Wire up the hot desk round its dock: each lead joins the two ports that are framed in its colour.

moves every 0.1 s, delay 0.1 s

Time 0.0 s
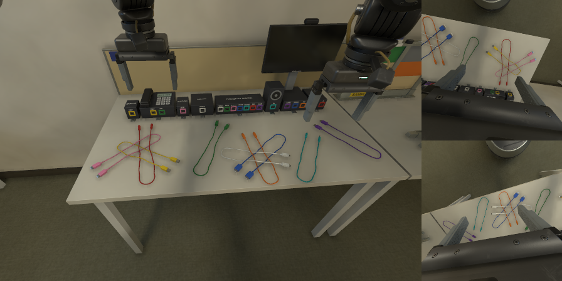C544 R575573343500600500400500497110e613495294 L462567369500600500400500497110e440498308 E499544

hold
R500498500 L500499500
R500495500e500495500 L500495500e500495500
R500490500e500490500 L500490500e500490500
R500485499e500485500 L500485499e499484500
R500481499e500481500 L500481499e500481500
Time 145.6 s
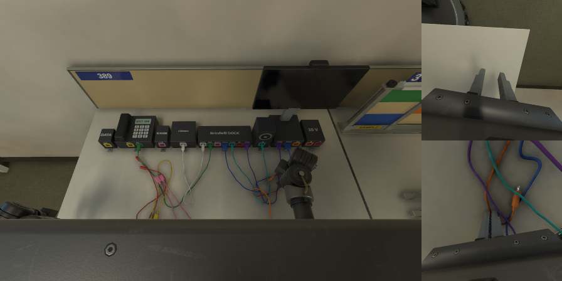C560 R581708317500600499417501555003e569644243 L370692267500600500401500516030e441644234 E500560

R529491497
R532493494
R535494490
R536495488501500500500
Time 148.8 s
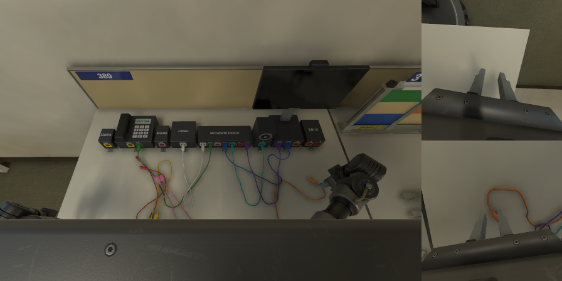C560 R619697313491599509425499434025e567642255 L370692267500600500401500516030e441644235 E500560

R487502513503455503500
R488501513502464503500
R488501512501476502500
R491501508500488501500
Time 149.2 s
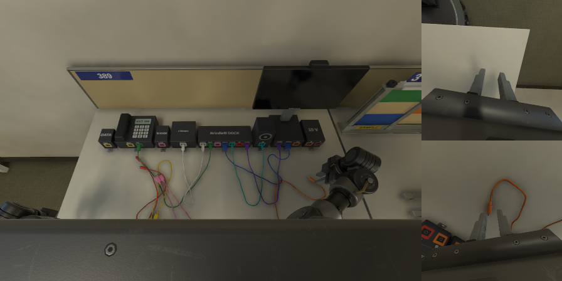C560 R614698318484599505469499405025e568641262 L370692267500600500401500516030e440644234 E500560

hold
R500500500500499500500
hold
hold
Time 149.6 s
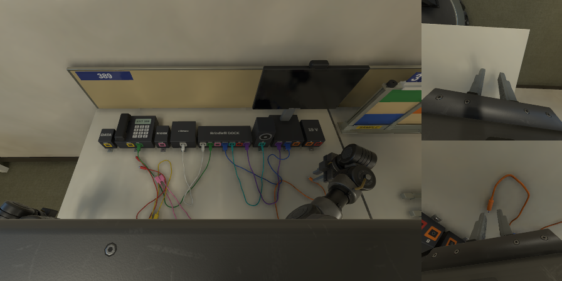C560 R613698319483599504473499404025e568641263 L370692267500600500401500516030e441644234 E500560

R501503500500507500500
R503507500501518500500
R504511499501527500500
R503513499500532500500
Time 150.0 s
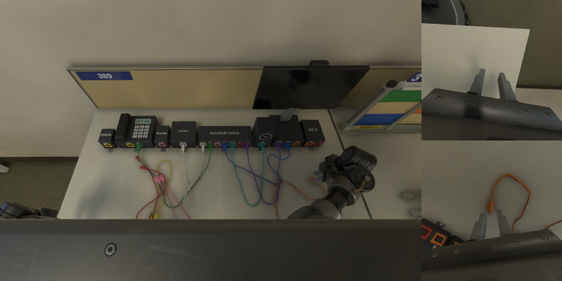C560 R614701318485598508452500412025e568641261 L370692267500600500401500516030e441644234 E500560

R502515500500526500500
R501518500500514499500
R500514500
R500507499500500500476
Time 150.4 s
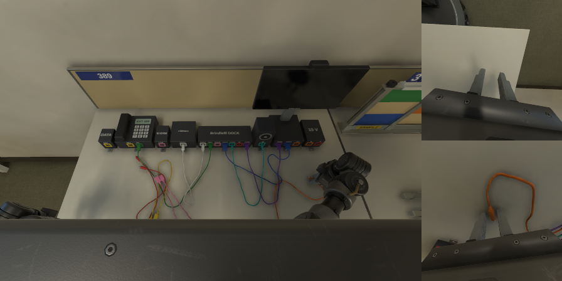C560 R614707318488599511433500426025e568642257 L370692267500600500401500516030e441644234 E500560

hold
hold
hold
hold
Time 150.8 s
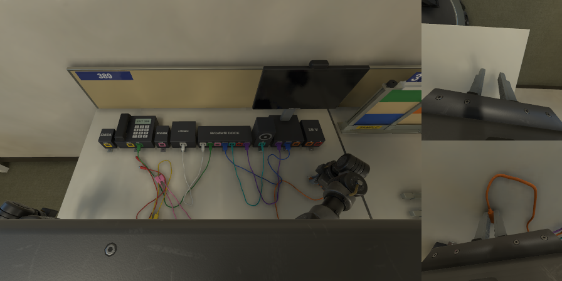C560 R614708318487599512433500426010e568642257 L370692267500600500401500516030e440644234 E500560

R500500500
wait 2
R500487500
R500473502500503500500
R501462508500513500500
R503461516500525500500
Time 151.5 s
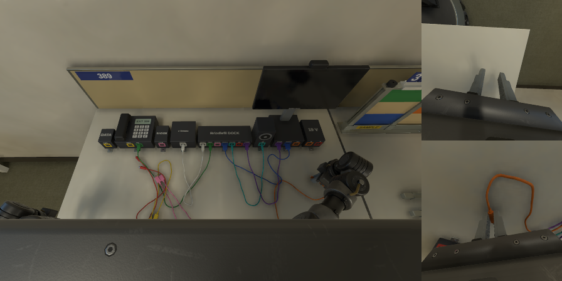C560 R614700319488598512430500428010e565642259 L370692267500600500401500516030e440644234 E500560

R505472530500535500500
R508487542501540500500
R509500547501539500500
R508507547501535501500
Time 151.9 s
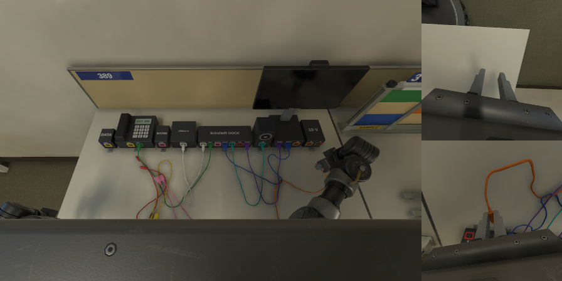C560 R617691333495598517404501471010e572640264 L370692267500600500401500516030e441644235 E500560

R504513541501522500500
R501518534501510500500
R500520524
R500518516
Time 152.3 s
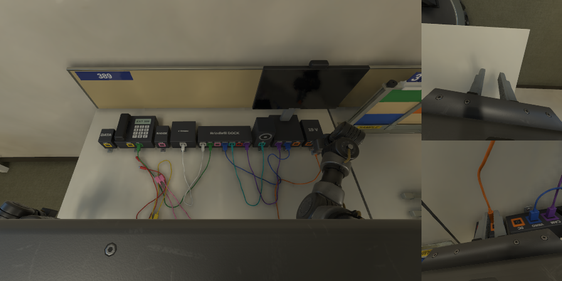C560 R618697348500598518400500499010e578637273 L370692267500600500401500516030e441644234 E500560

R499511507e500496509
Re498499504
hold
hold
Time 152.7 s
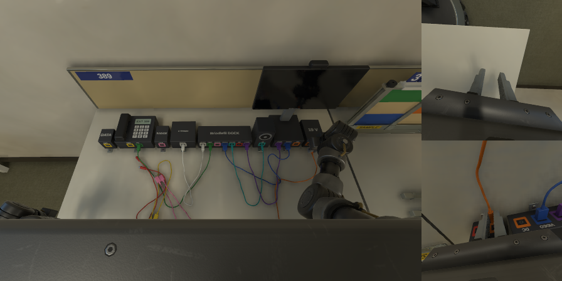C560 R618701351500598519400500499010e578636275 L370692267500600500401500516030e440644234 E500560

R500500503499500500500
R500500505
R500500506
R500500505
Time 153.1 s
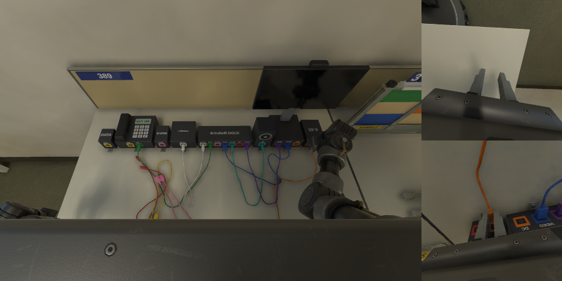C560 R618701353500598518400500498010e579635277 L370692267500600500401500516030e440644234 E500560

R500499507
R500499509
R500500511
R500500513500500499500
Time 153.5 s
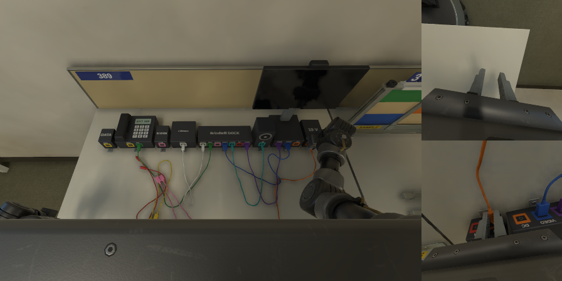C560 R618701355499599517400500499010e580633280 L370692267500600500401500516030e441644235 E500560

R500500515
R501500516
R500500515
R500500514 L500500502
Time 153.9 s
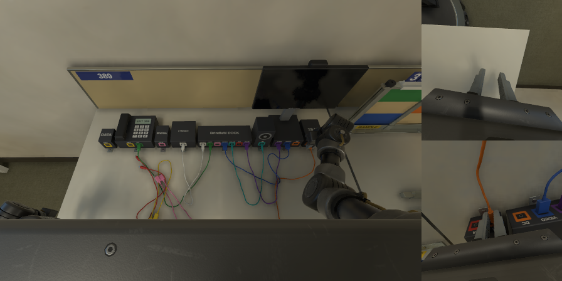C560 R618701358500599515400500499011e582632284 L370692268500600501401500516030e441644236 E500560

R500500509 L500500502
R500500504
R500500501503499500500
R500500498
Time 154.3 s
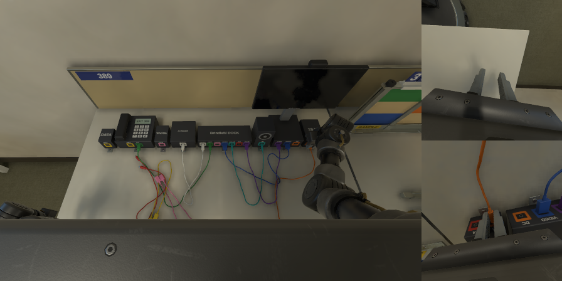C560 R618701356500599516400500499010e580633281 L370692267500600500401500516030e440644235 E500560

R500500498 L500500501
hold
R499500498500500500500 L500500501
R500500498
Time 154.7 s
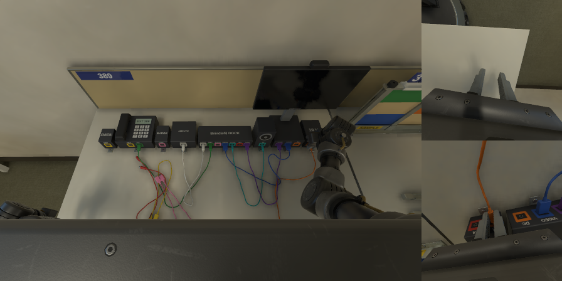C560 R618701356500598517400500498010e580633279 L370692267500600500401500516030e440644234 E500560

R500500498500500500510
R500500497500500500509
hold
R500499499
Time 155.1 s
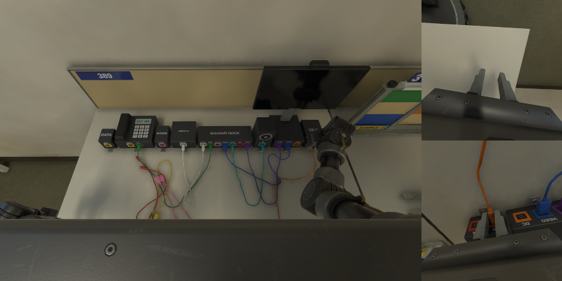C560 R618701355500598518400501498020e580634279 L370692268500600500401500516030e440644234 E500560

R499500501 L500500499
Re504500499
Re509501496
Re512501494
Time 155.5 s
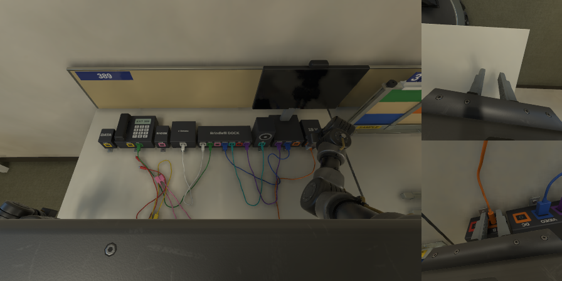C560 R618701356500598518400501498019e582634278 L370692267500600500401500516030e441644234 E500560

Re513501494
Re514500496
Re515499497
Re515497498
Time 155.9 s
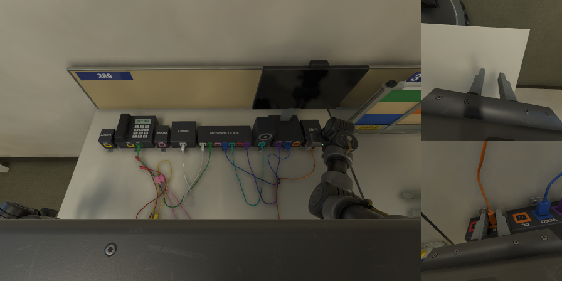C560 R618701356501598517400501498019e587634276 L370692267500600500401500516030e440644235 E500560

R500500500e516496499
Re517495500
Re519495501
Re519493502
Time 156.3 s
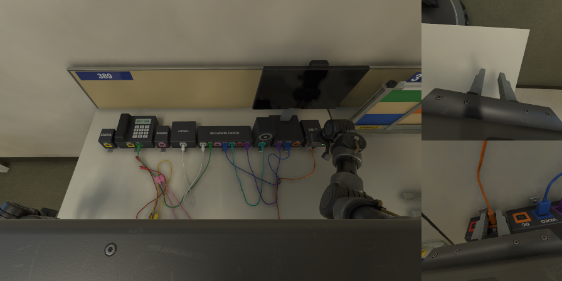C560 R618701356501598517400501498019e595632276 L370692267500600500401500516030e440644235 E500560

Re520492503
Re521490504
Re521489504
Re521488505
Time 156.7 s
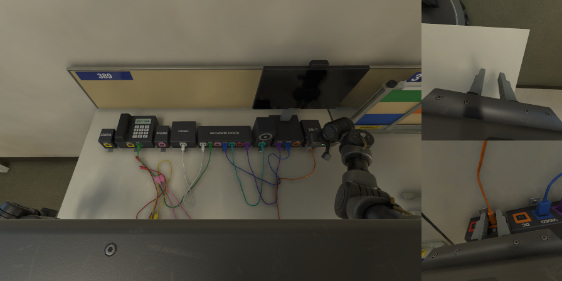C560 R618701355501598517400501498019e603628277 L370692267500600500401500516030e440644234 E500560

Re521487506
Re520487506
Re519486507
Re518485507
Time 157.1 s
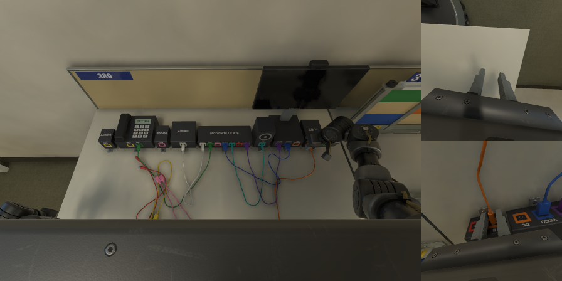C560 R618701356501598518400501498019e611623279 L370692267500600500401500516030e440644234 E500560

R500499500e518484508
Re517484508
Re515485508
Re514484509
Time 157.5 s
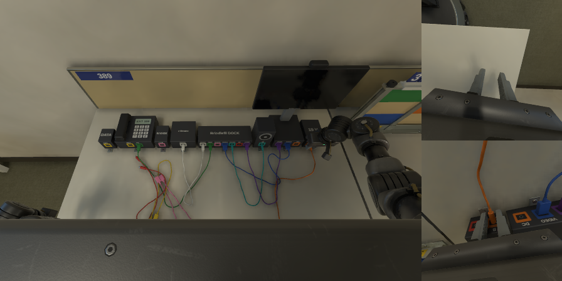C560 R618701356500598518400501498019e618616282 L370692267500600500401500516030e440644234 E500560

R500499500500500500505e513484509
R499490497500499500500e514487502
R497478492500497501500e516490493
R487474477500488501500e522493481
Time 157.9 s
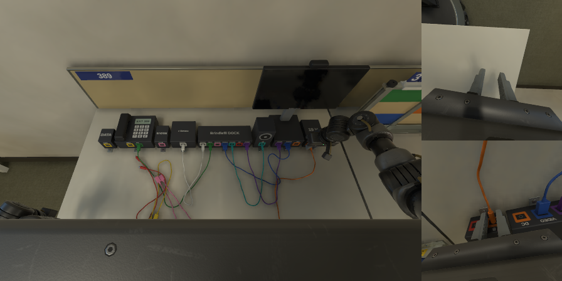C560 R618698355500598518400501497025e624611282 L370692267500600500401500516030e440644234 E500560

R475479461500478500500e524496470
R466488449500468500500
R464494445499461500500
R465498443499456500500
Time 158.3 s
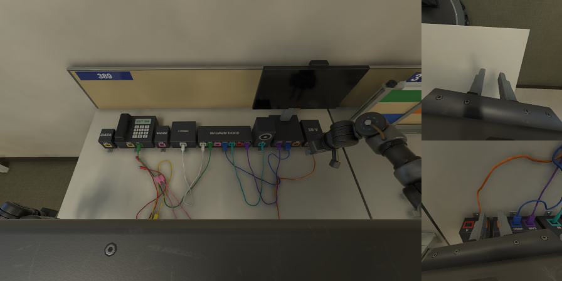C560 R607691338495598517407501464024e634610269 L370692267500600500401500516030e440644235 E500560

R466499444499453501500
R468500446500452501500
R469500447500451501500
R469500447500451500500
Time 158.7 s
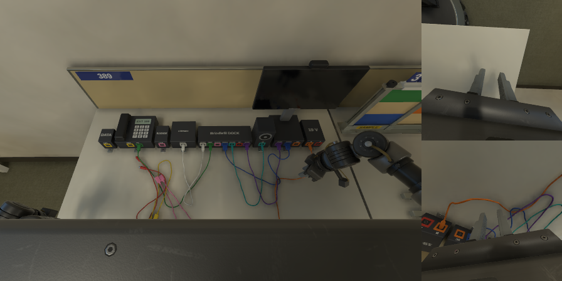C560 R594690315486599509450501414024e639608260 L370692267500600500401500516030e440644234 E500560

R469500449500452500500
R468501448499452500500e499502499
R467500447499452500500e499500508
R467500445500454500500e496501513
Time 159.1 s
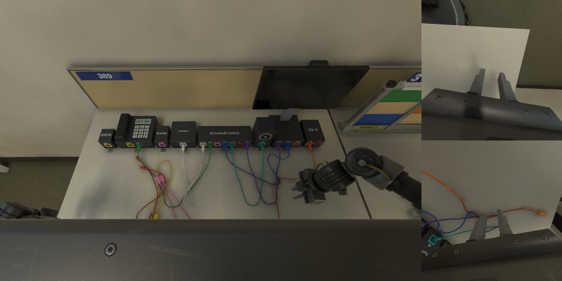C560 R581690293484599498517500401024e639608260 L370692267500600500401500516030e440644235 E500560

R467501444500456500500e492503517
R468507446499461500500e487510517
R471515450499468500500e480519508
R478519461499478500500
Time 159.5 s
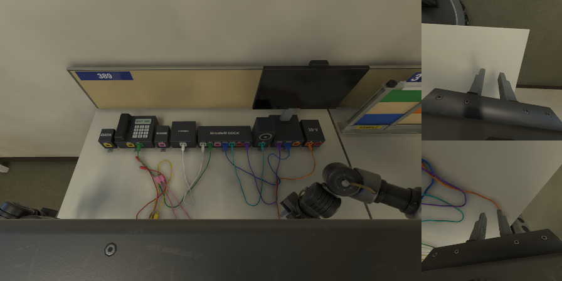C560 R568692270488599489570500429024e634612265 L370692267500600500401500516030e440644234 E500560

R485516473499487500500
R492510486500494500500
R497505494
hold
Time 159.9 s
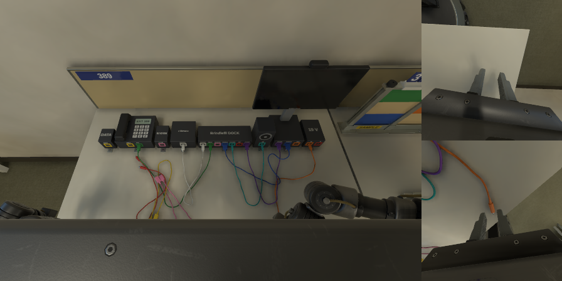C560 R562698260490599487581500442024e630617263 L370692267500600500401500516030e440644235 E500560

hold
R499510500500501500500
R499520500
R500523499500501500500
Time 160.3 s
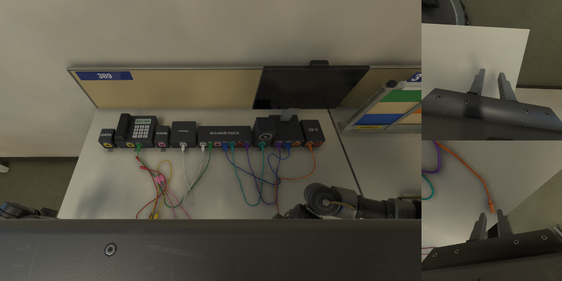C560 R562701260490599486581500441024e629618260 L370692267500600500401500516030e441644234 E500560

R500519500
R500511500
hold
R500500500
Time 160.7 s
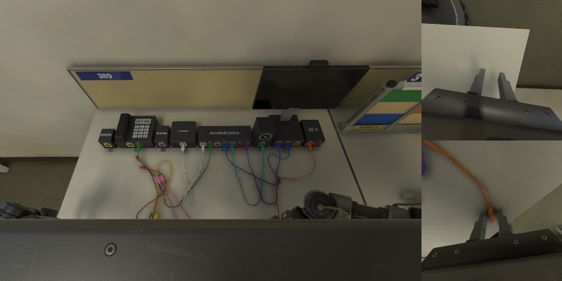C560 R562707260490599487581500441024e629619258 L370692267500600500401500516030e440644234 E500560

hold
R500500500500500500476
hold
R500500500
hold
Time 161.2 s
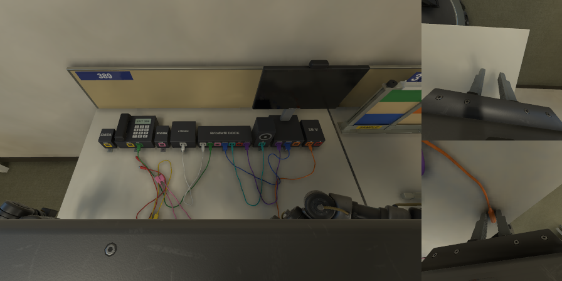C560 R562707260490599487581500441011e629619258 L370692267500600500401500516030e440644234 E500560

hold
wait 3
R500486500
R501472501500502500500
R507462506500510500500
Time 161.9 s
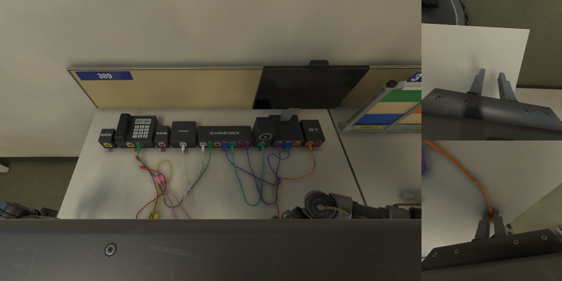C560 R562704260490599487580500441011e630618260 L370692267500600500401500516030e440644234 E500560

R515462512500519500500
R529473522500527500500
R540487530499534500500
R545496534500539500500
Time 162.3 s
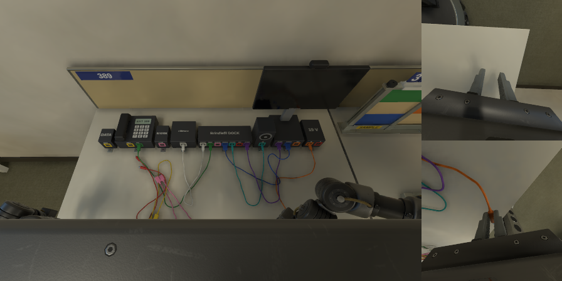C560 R571691267487599491559500419011e641606259 L370692267500600500401500516030e441644234 E500560

R544498536500541500500
R540498539501543500500
R534498541500543499500
R528498544500544499500
